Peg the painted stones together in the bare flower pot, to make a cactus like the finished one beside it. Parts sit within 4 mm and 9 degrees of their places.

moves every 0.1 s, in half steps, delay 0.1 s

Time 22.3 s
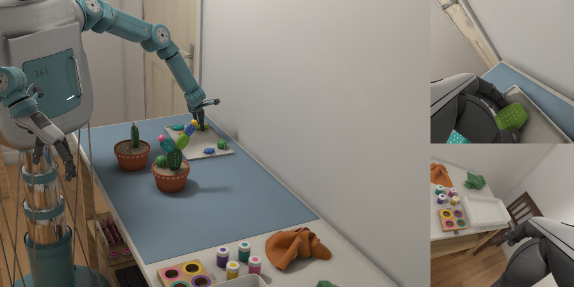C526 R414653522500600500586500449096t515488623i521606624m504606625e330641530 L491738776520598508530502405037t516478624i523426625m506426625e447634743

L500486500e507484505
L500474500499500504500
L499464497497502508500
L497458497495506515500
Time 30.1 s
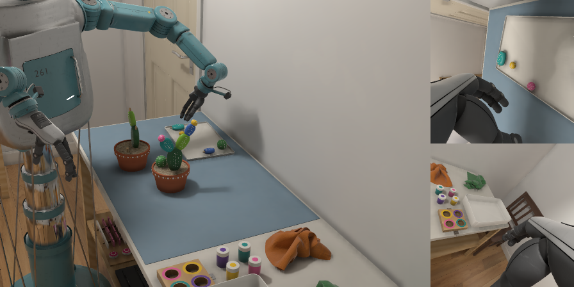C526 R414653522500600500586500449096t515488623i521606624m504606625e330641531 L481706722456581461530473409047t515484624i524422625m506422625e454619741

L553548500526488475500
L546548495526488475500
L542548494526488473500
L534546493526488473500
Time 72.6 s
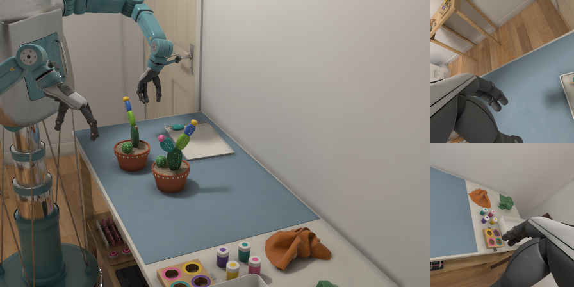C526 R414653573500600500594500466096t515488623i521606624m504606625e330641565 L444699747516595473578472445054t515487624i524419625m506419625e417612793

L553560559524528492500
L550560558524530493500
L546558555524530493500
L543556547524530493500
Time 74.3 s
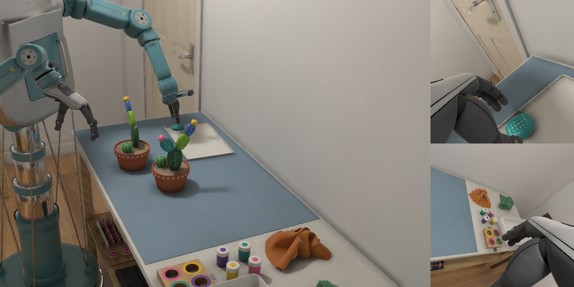C526 R414653573500600500594500466096t515488623i521606624m504606625e330641565 L465728772520598508529502404054t515487624i524419625m506419625e426628772

L501512503t500495500
L503522503t500499500
L503526503499500502500
L504528501t500501500
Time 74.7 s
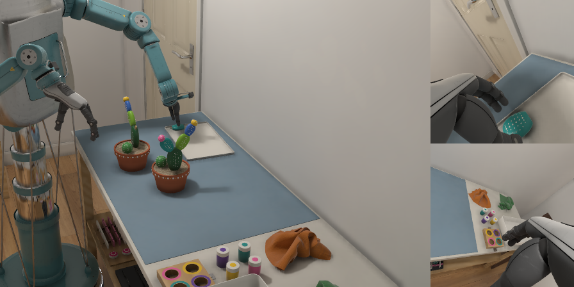C526 R414653573500600500594500466096t515488623i521606624m504606625e330641565 L465731772520598508529502404050t515485624i524420625m506420625e426630770

L504526501
L504518501
L502510501
L502504494
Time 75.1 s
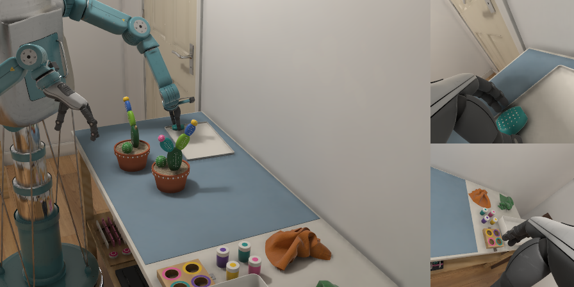C526 R414653573500600500594500466096t515488623i521606624m504606625e330641565 L466736772519598508529502404050t515486624i524420625m506421625e425634767

L503502486
L504500482
L505500485
L503504491
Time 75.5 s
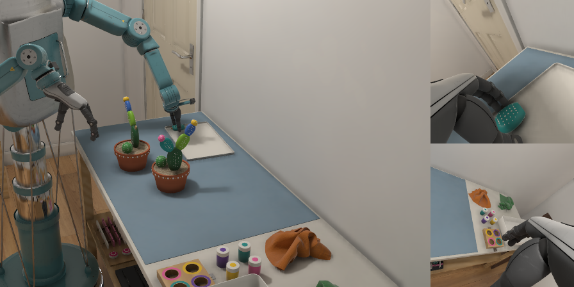C526 R414653573500600500594500466096t515488623i521606624m504606625e330641565 L467736770519598508529502404050t515486624i524420625m506420625e425635765

L501506498
L499508502
L499508502
L499508502
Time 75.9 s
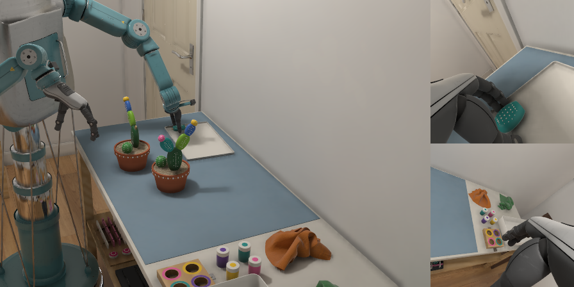C526 R414653573500600500594500466096t515488623i521606624m504606625e330641565 L467738770519598508529502404050t515486624i524420625m506420625e425636764

L499506502
hold
L500502500
Lt500497500i500502500m500502500
Lt500495500i500505500m500504500
hold
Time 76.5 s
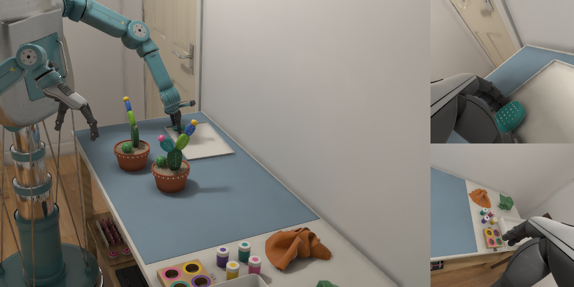C526 R414653573500600500594500466096t515488623i521606624m504606625e330641565 L467738770519598508529502404049t515485624i524421625m506421625e425637763

Lt500496500i500505500m500504500
Lt500496500i500504500m500504500
Li500504500
Lt500501500i499499500m500504501
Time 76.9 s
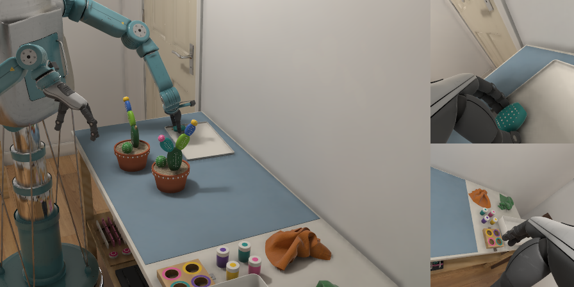C526 R414653573500600500594500466096t515488623i521606624m504606625e330641565 L467738770519598508529502404040t515480624i524426625m506425625e425637763

Lm500504501
hold
Lt500496500i500501500m500501500
Lt501488498i500505499m500503498
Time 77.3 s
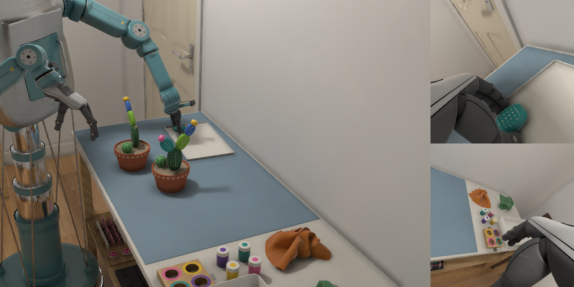C526 R414653573500600500594500466096t515488623i521606624m504606625e330641565 L467738770519598508529502404040t515482624i523425625m506428625e425637763

Lt501482497i500508499m500507498
Lt501482496i499508499m500509498
Li499509499m499510498
Lt501483496i499510498
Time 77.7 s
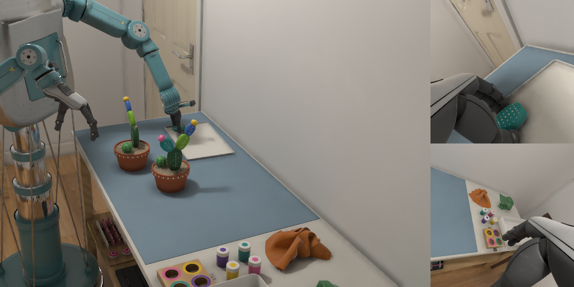C526 R414653573500600500594500466096t515488623i521606624m504606625e330641565 L467738770519598508529502404035t515478624i524427625m506428625e425637763

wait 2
L500496500
L500486500498498499500
L502472501496496499500t501485497i499507499m500508498
L501458498494496500500t501488497i499506499m500506498
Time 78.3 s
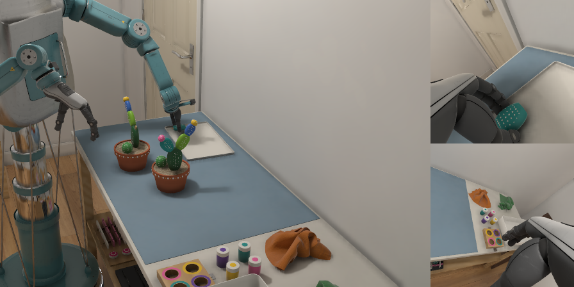C526 R414653573500600500594500466096t515488623i521606624m504606625e330641565 L467736770519598507530501404035t515478624i524428625m506428625e425636764

L499446497489492502500t501487497m500507498
L499438496482488504500t501485497i499507499m500508498
L499434491475482506500t501483496i499508498m500509497
L496436486470480506500t501482496i499509498
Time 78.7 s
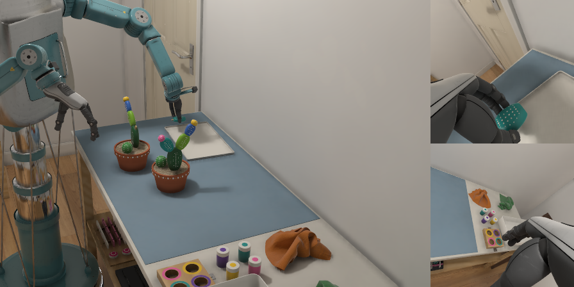C526 R414653573500600500594500466096t515488623i521606624m504606625e330641565 L467725769518598498536492407036t515479624i523428625m506428625e426627773

L494440481470480506500
L493444476468478506500
L491446471468478508500
L490450467469480508500
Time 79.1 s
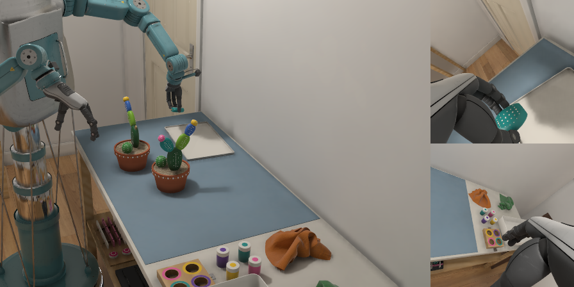C526 R414653573500600500594500466096t515488623i521606624m504606625e330641565 L465712763516596479551473418035t515479624i523428625m506429625e423618783

L490454463469480508500e490476522
L491458461468478508500
L489460460469478508500
L487464457469480508500
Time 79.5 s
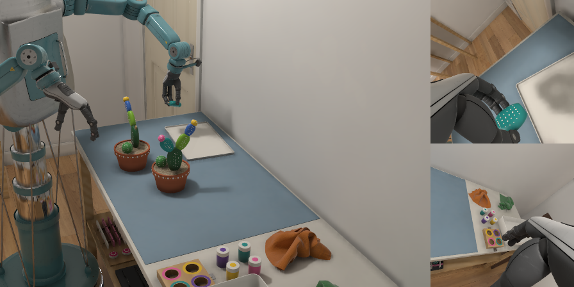C526 R414653573500600500594500466096t515488623i521606624m504606625e330641565 L463702755516590460564460435035t515479624i523428625m506429625e420614789

L486466455469480508500
L485468452469478508500
L486470450469478508500
L484472450469478508500
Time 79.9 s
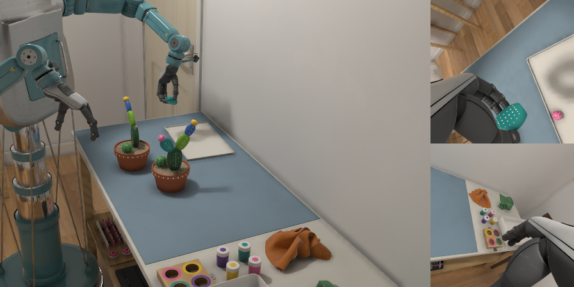C526 R414653573500600500594500466096t515488623i521606624m504606625e330641565 L461695744519580443575451455035t515479624i523428625m506429625e417612793

L484476450469476508500
L482478449471476511500
L483478447471476509500
L481480447471476509500
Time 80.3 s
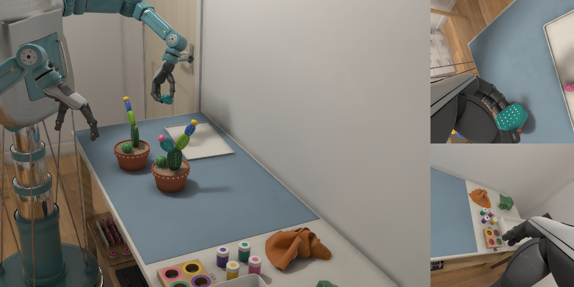C526 R414653573500600500594500466096t515488623i521606624m504606625e330641565 L457689733525568431584449480035t515479624i523428625m506429625e414613796

L481482447472474507500
L480486448474474508500
L481486447474474508500
L480488448476472508500
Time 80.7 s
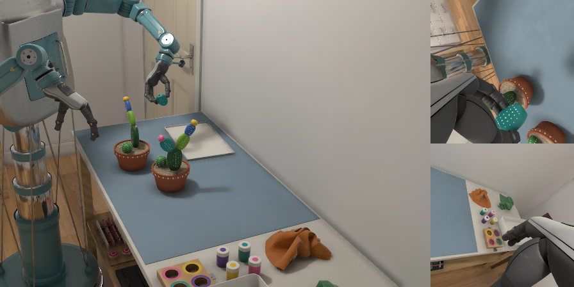C526 R414653573500600500594500466096t515488623i521606624m504606625e330641565 L454685721535555425588453506035t515479624i523428625m506429625e411614798

L480490448476470507500
L478492448478470507500
L477492450478470507500
L479494450481468506500
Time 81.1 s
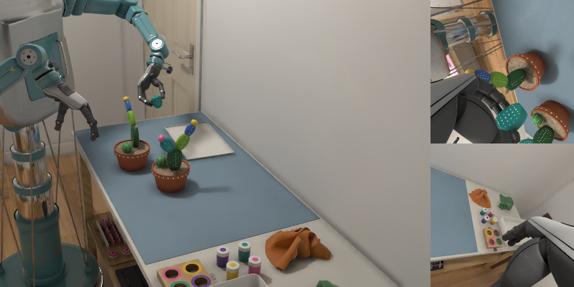C526 R414653573500600500594500466096t515488623i521606624m504606625e330641565 L451683710549545426586460533035t515479624i523428625m506429625e409616800

L479496452483466505500
L479498452485466505500
L480500455488464504500
L480500455490464503500
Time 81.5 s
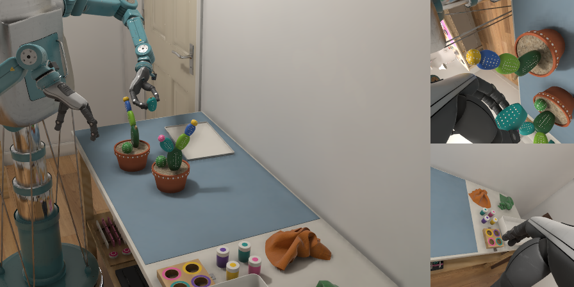C526 R414653573500600500594500466096t515488623i521606624m504606625e330641565 L447682700565539435576469558035t515479624i523428625m506429625e408618800

L481498457491464501500e543482462
L484500461493462502500e546490455
L484506467497462501500e544502448
L485506471500462500500e541512443
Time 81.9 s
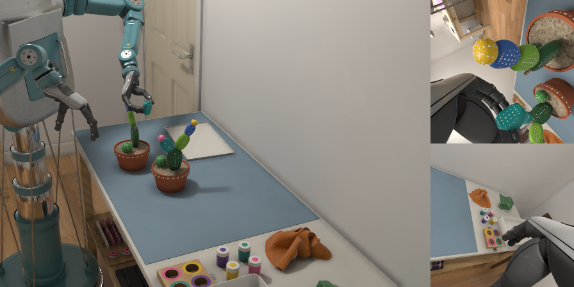C526 R414653573500600500594500466096t515488623i521606624m504606625e330641565 L444682692580537453558474578035t515479624i523428625m506429625e416616793

L487506472503462499500e540520436
L486510474505462498500
L487510476507462498500
L488510479510462497500
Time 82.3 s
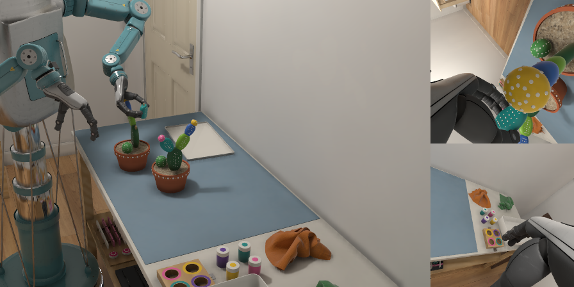C526 R414653573500600500594500466096t515488623i521606624m504606625e330641565 L441684687590537477534471590035t515479624i523428625m506429625e424620780

L490510481512464496500
L490512486512464496500
L491514488515464495500
L493514489517466493500e500540417
